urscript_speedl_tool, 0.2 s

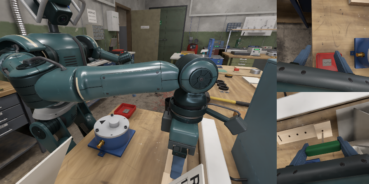R 95 271 223, -1 100 -1, -35 -1 -94, 79. L -3 311 697, 34 91 -23, -55 0 -84, 66. Base. Camera 443, 0 40 91, 100 0 0

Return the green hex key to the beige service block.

speedl(in_tool([0.020, 0.002, 0.019, 0.01, 0.01, 0.01]), a=5) # right
rq_move(94) # right
speedl(in_tool([0.000, 0.000, 0.000, 0.00, 0.00, 0.00]), a=5) # left
rq_move(102) # left
set_base([0.000, 0.000, 0.00])
